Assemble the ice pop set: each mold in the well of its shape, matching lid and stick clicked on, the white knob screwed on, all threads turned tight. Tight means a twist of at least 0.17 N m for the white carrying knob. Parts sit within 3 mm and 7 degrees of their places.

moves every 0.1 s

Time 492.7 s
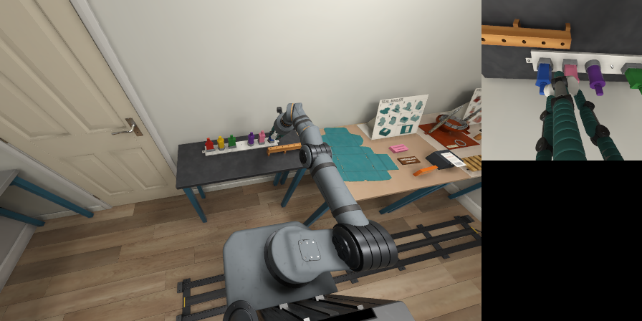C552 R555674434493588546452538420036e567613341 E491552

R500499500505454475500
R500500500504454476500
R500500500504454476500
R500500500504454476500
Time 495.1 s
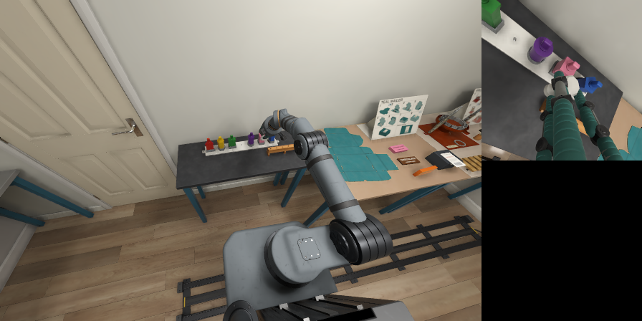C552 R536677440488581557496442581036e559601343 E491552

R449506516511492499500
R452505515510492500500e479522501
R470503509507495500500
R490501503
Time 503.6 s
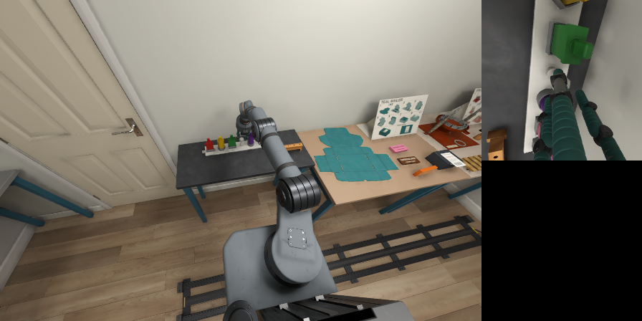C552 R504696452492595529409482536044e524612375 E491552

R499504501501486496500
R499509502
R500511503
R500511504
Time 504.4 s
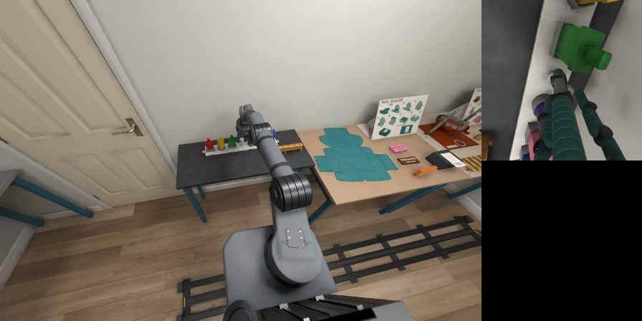C552 R503703453492596528406483529044e521619376 E491552

hold
R500500500500500500488
R500500500
hold
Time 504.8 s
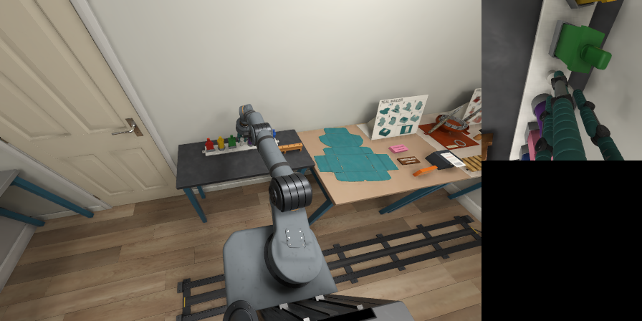C552 R503703453492596529406483529035e521619376 E491552

hold
hold
hold
R500500501499513504497
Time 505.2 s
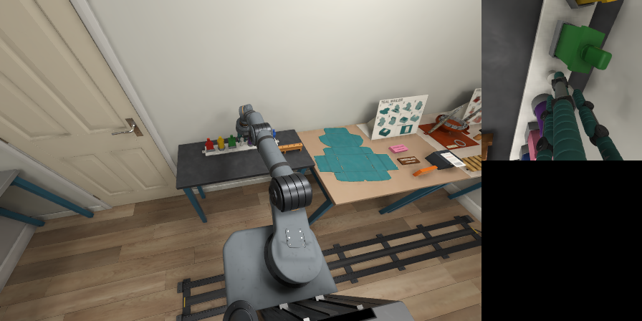C552 R503703453492596528407483531034e521619376 E491552

R500500501498527508500
R499500501497539511500e499504499
R499500501496547514500
R500500501496551517500
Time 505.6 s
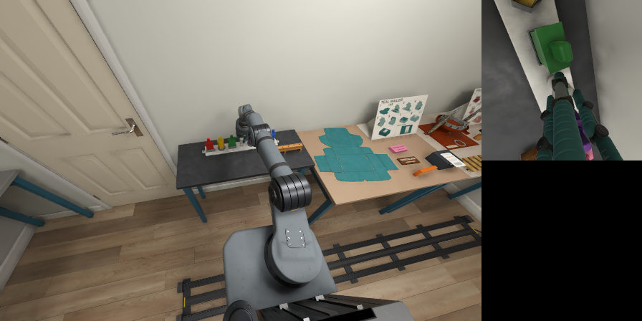C552 R503703453493596528445473579034e521620376 E491552

R500500501496552517500
R500500501496553517500e502506500
R500500501496552517500
R500499501496551517500
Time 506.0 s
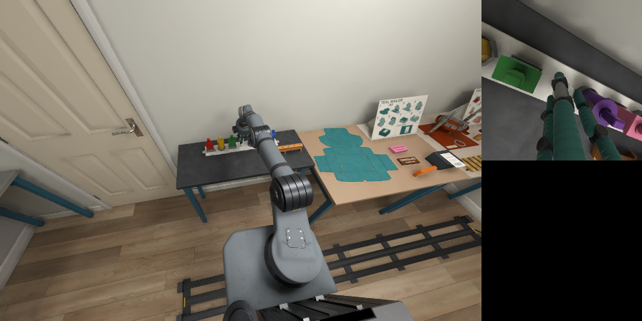C552 R503703453493596529514473595033e521622375 E491552

R500499501496551517500
R500499501496552516500
R500499500496551516500e502499500
R500499500496552517500
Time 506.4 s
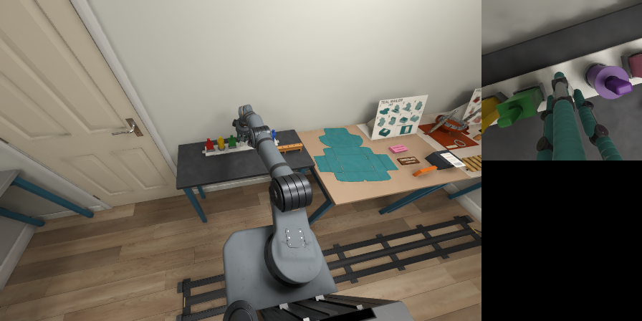C552 R504703453493596529586491550033e521623376 E491552

R500499500496552517500
R499500500496551516500
R499500501496551516500e499499502
R499500501496552517500
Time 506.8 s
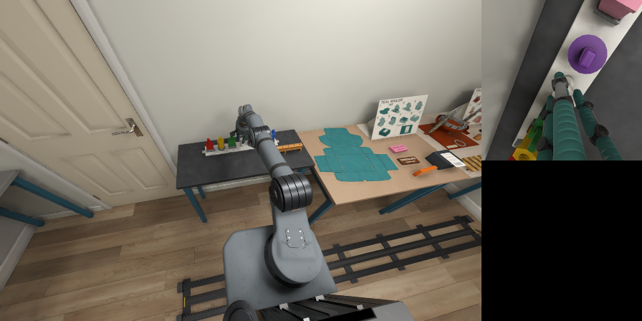C552 R504703453493596528596514476034e521623376 E491552

R499499501496550517500
R499499501497537513500
R499498501498524508500
R499498501499518506500
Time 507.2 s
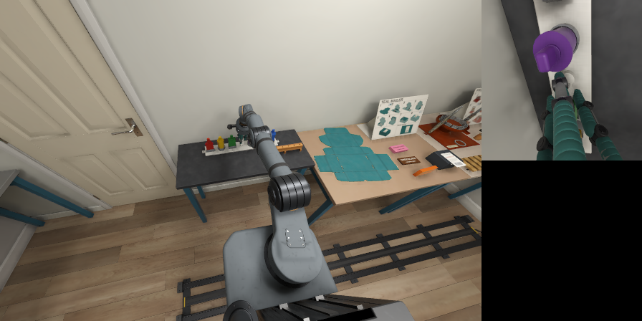C552 R503703453493596528569525432033e521623375 E491552

R499498501500517506500e503495501
R499498501500517506500
R500497501499519506500
R499497500498531510500
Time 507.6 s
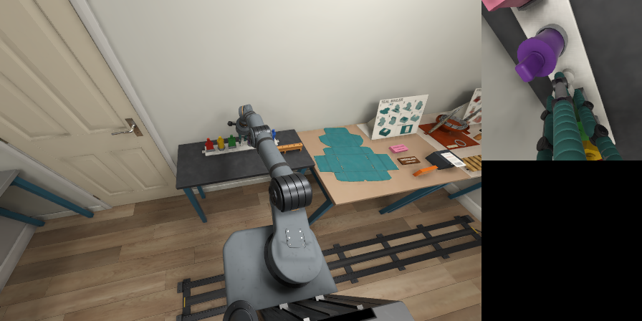C552 R503703453493596528544528415033e521622375 E491552

R499497500497544514500
R499497500496550516500
R499497501496552516500e499498500
R499498501496552516500
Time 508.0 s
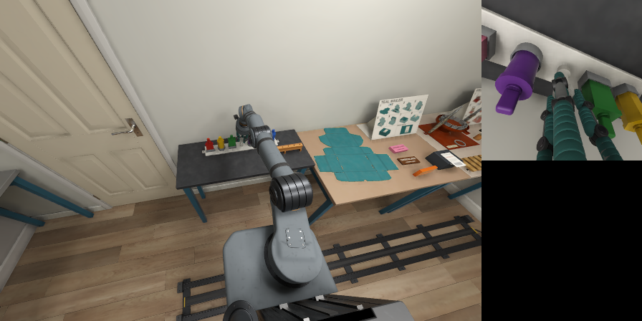C552 R504703453493596528468525409033e521623376 E491552

R499498501496551516500
R499499501496551516500
R499499501496550516500e503497499
R499498501497543514500
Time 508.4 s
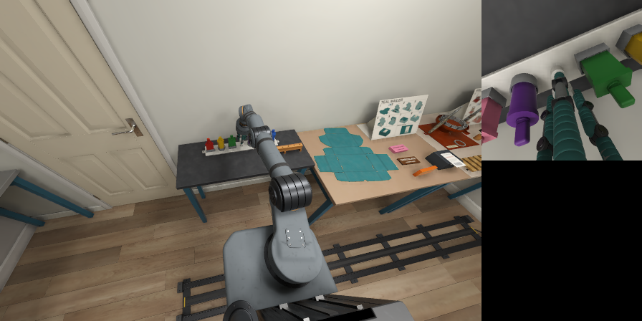C552 R503703453492596528411506455033e521623376 E491552

R499498501498534511500
R499498501499519506500
hold
hold
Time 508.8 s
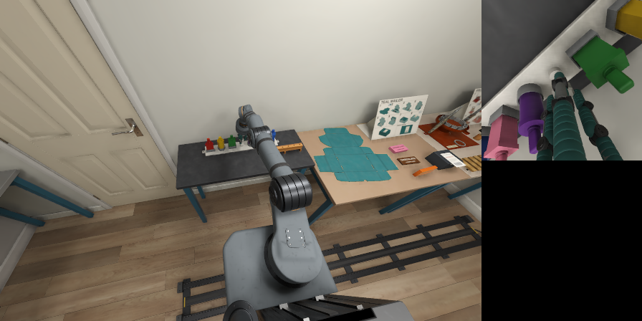C552 R503703453493596528402499478033e521623376 E491552

R499498501500499501509
R499499501500497500500
R500499501501487497500
R501502499502475493500
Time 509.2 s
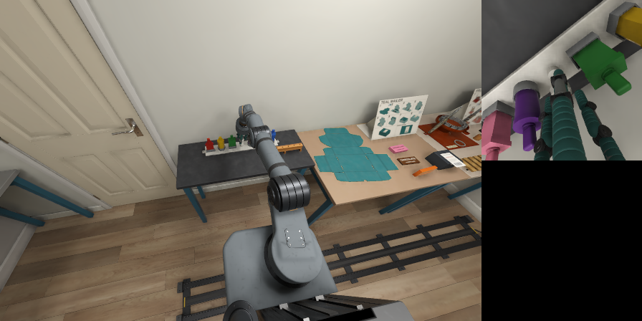C552 R503703454492596528406503465042e521623376 E491552

R501501499504462489500
R501501499504453486500
R501500500504449485500
R499501500504449485500
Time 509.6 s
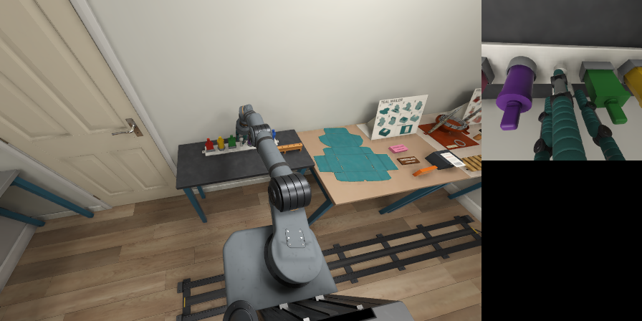C552 R503703454492596528453521414042e521621376 E491552

R499500500505449485500
R501500500505449484500
R502500500504450485500
R500500500504449485500
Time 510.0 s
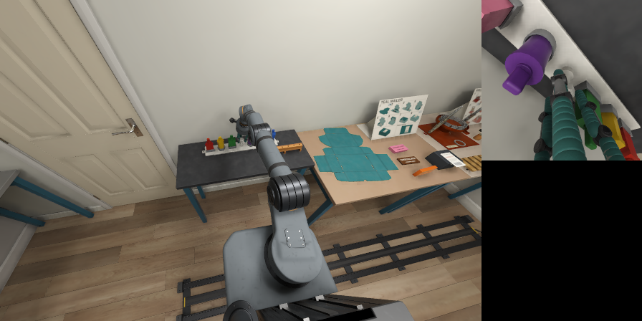C552 R503703454492596528530529409042e520620376 E491552

R498500500505449485500
R500499500505449485500
R502499500504449485500
R500500500504449484500
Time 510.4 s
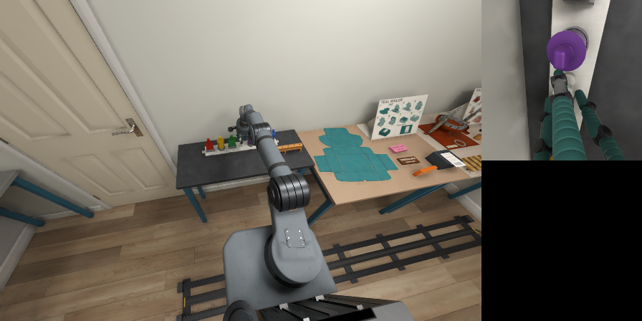C552 R503703454492596528589520459042e520619376 E491552

R498501500504449484500
R500500500504449485500
R501500500504449485500
R501500500505449485500
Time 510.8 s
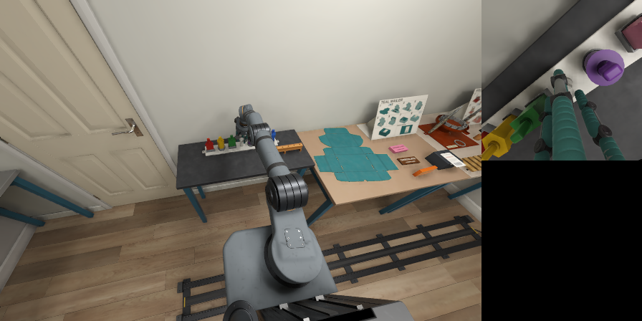C552 R503703454492596528594498534042e520620376 E491552

R500500499505449485500e504500500
R500500499504449485500
R500500500504449485500
R499501500504449485500
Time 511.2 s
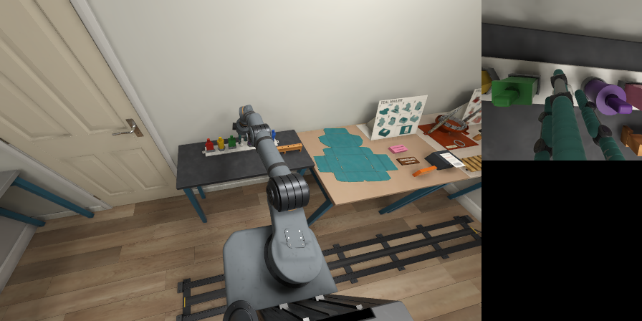C552 R503704454492596528542477588042e520621376 E491552

R500500500505449484500
R500500499505449484500
R501499500504450485500
R500500500504449485500
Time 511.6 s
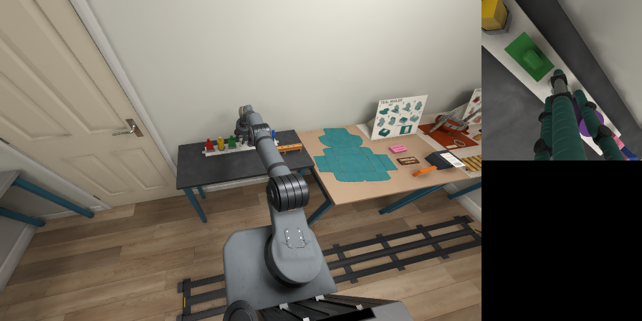C552 R503704454492596528464471589042e520620376 E491552

R499500500505449485500
R500500500505450485500
R501499500504458487500
R499500500502467490500
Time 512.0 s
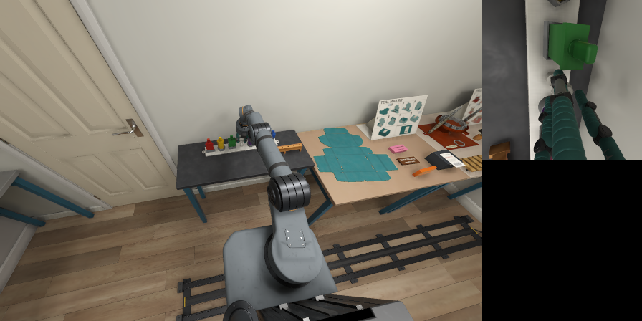C552 R503704454492595529412480543042e520619376 E491552

R499500500501482494500
R500501500501494498500
hold
R501499500500500500489
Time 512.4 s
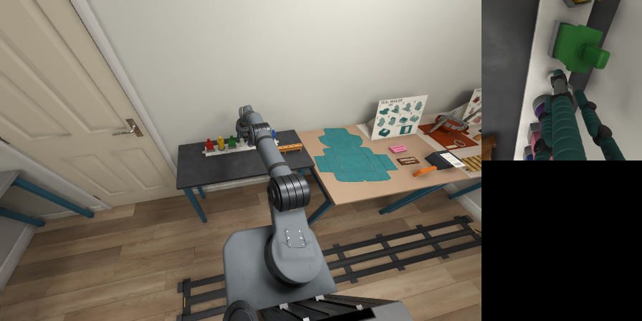C552 R503704454492595529407482533042e520619376 E491552

R500500500
hold
hold
hold
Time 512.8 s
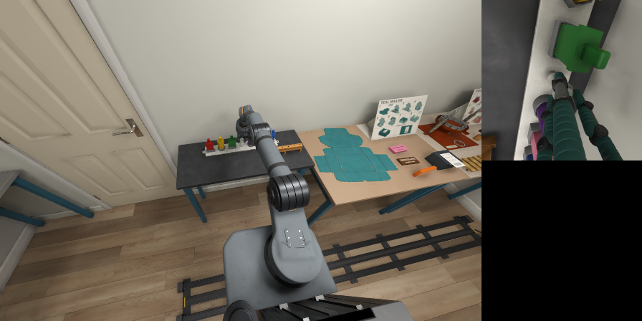C552 R503704453492596529407483533033e520619376 E491552

hold
R499500500499513504500e502503499
R500500500498527509500
R499500500497539512500
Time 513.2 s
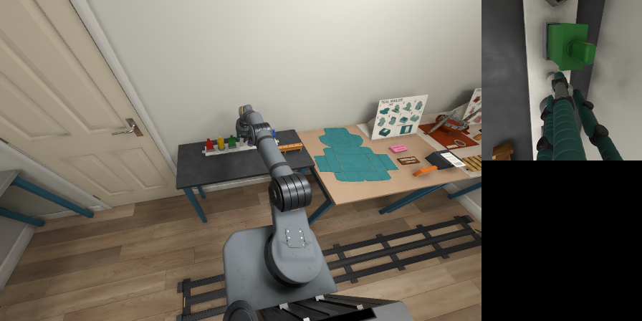C552 R503703453492595529421477557033e521619376 E491552

R499500501496547515500
R499500501495550516500
R498500501496551516500
R499499501496551516500e502500500
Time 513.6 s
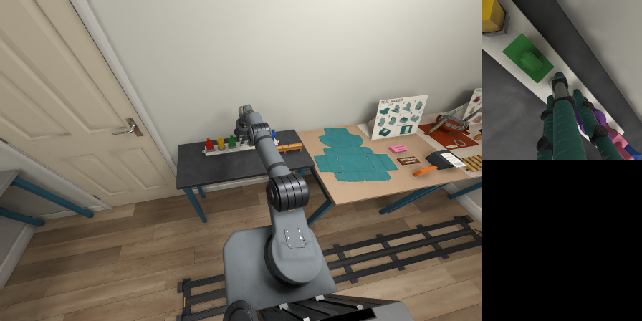C552 R504704453493596528487471595033e520619376 E491552

R499498501496551517500
R499498501496551516500
R499498501496552516500e501500499
R499497501497551516497
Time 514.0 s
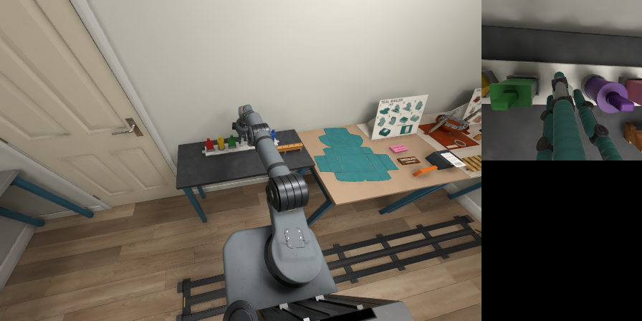C552 R504704453494596528562482576034e520620376 E491552

R499497501497548516500
R499497501497537513500
R499497501498525509500
R499498501500518506500e504501500
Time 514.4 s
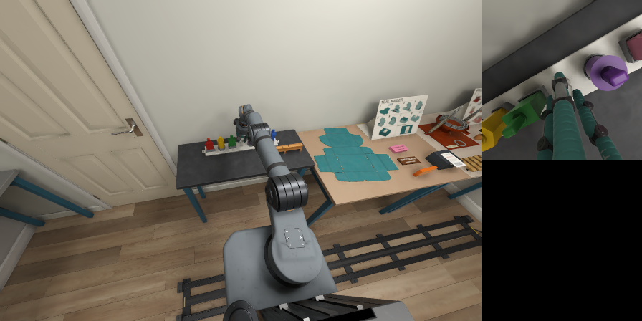C552 R504704453493596527593496537033e520620376 E491552

R499498501500517506500
R499498501500516506500
R499498502499519507500
R499498502498531510500
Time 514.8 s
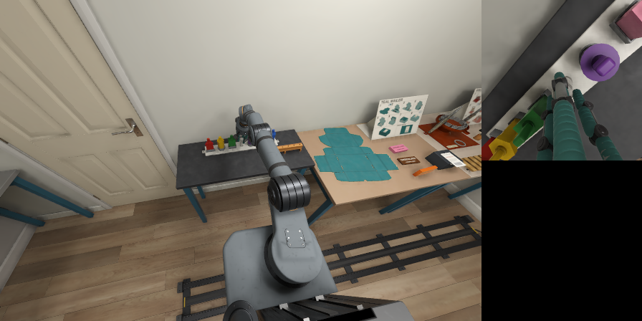C552 R503703453492596528600506508033e520620376 E491552

R499499502497544513500
R499499502497549515500
R499499502497551516500
R499498502497551517500e504502501
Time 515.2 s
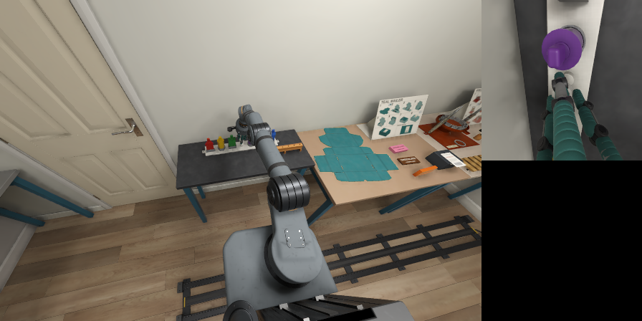C552 R503704453493596528576523439033e520619376 E491552

R499498502496551517500
R500498502496551517500
R499498502497549516500
R500498502498537512500
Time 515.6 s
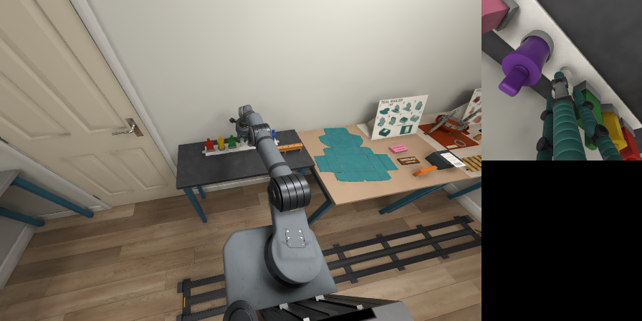C552 R503704453493596528510529405034e520620376 E491552

R500498501498524508500
R500499501499519507500
R500499501499517506500
R500499501499517506500
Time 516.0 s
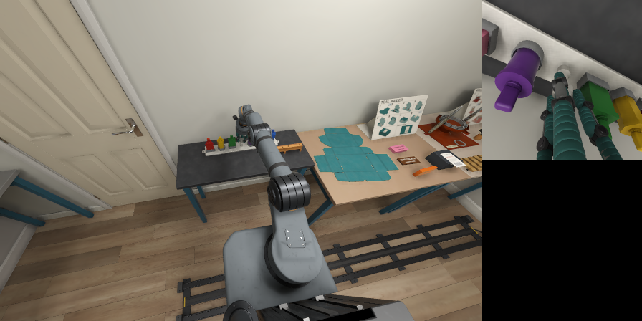C552 R503703453493596528480526406033e520620376 E491552

R499499501499519507500
R499499501498531511500e504505501
R499499501497544514500
R499500502496550516500
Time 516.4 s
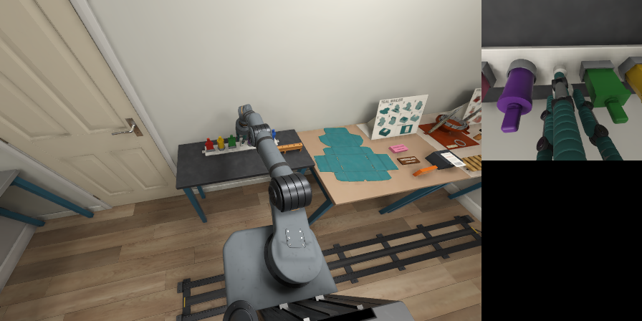C552 R503703453493596528433517428033e520621376 E491552

R500500502496549516500
R500500502497543514500
R500500502498533511500
R500499501499519506500
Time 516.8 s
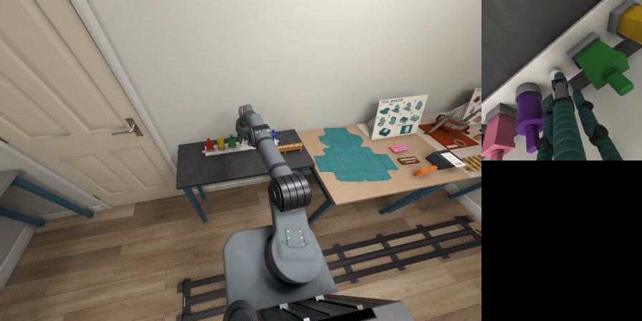C552 R503703453493596528403499476033e520621376 E491552

hold
R500499501
hold
R500499501500499501509
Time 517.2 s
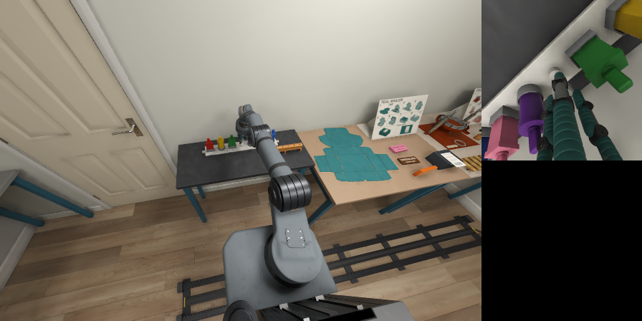C552 R503703453493596528402499479033e520621376 E491552

R500500501
R500500501501498500500
R501502499501487496500
R501502499502474492500
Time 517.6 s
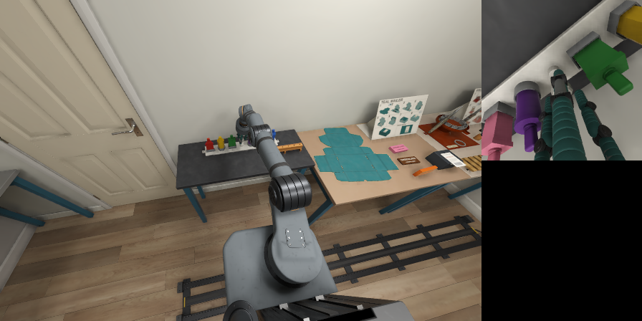C552 R503703454492596528406503466042e521621376 E491552

R500501500503462489500
R500500500504453486500
R501500500504450485500
R500500500504448485500
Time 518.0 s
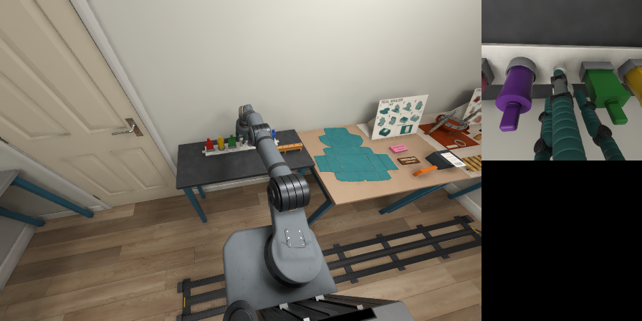C552 R503703454492596528452521415042e520620376 E491552

R500500500505449485500
R500501500505449485500
R501500500505449485500
R500500500504449485500
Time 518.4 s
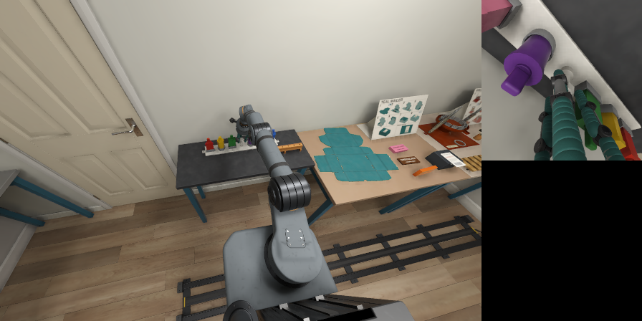C552 R503703454492595529530530409042e521619376 E491552

R499500500504449484500
R499500500505449484500
R500500500505448485500
R502499500504449485500
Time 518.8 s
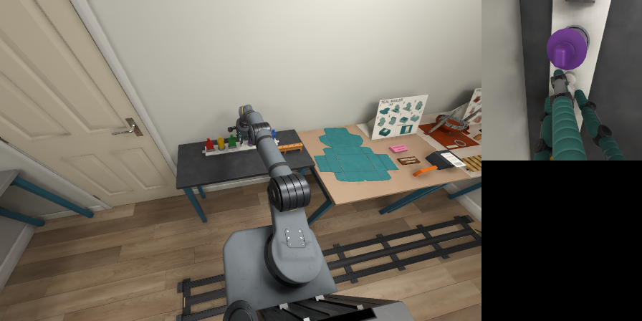C552 R503703454492595529584522451042e521619376 E491552

R500500499504449485500
R499500499504449485500
R501500500504449484500
R500500500504449484500
